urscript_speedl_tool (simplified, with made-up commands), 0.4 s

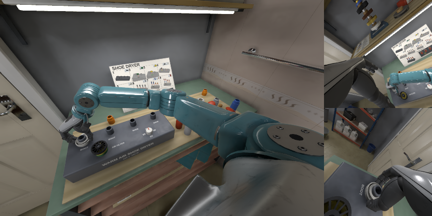R -336 390 263, 0 100 -1, -99 0 -12, 51, tips 15 13 125, 21 79 126, 4 79 125. L -157 -54 208, 0 100 0, 67 0 -74, 96, tips 15 12 123, 21 -106 124, 4 -106 125. Base. Camera 494, 0 64 77, 100 0 0

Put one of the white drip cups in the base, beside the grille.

right: speedl(in_tool([0.000, 0.000, 0.009, 0.00, 0.00, 0.00]), a=5)
right: rq_move(158)
right: set_thumb([0.000, -0.004, 0.000])
right: set_index([0.000, 0.000, 0.000])
right: set_middle([0.000, 0.000, 0.000])
left: speedl(in_tool([0.000, 0.000, 0.000, 0.00, 0.00, 0.00]), a=5)
left: rq_move(0)
left: set_thumb([0.000, 0.000, 0.000])
left: set_index([0.000, 0.000, 0.000])
left: set_middle([0.000, 0.000, 0.000])
set_base([0.000, 0.000, 0.000])
